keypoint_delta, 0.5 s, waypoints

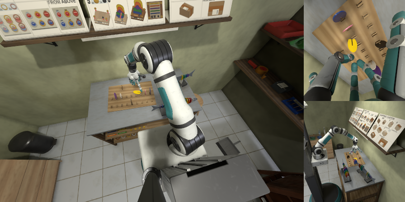R -149 717 620, 1 100 -1, -98 1 -22, 13, tips 0 -14 146, 113 -37 129, 8 12 147, -8 12 146, -111 -36 131. Base. Head -14 59. Camera 897, 0 86 51, 100 0 0

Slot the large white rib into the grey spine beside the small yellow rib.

R341547451503501501494500502t500500500i499500500m500500500r500500500l499500499 B500500500
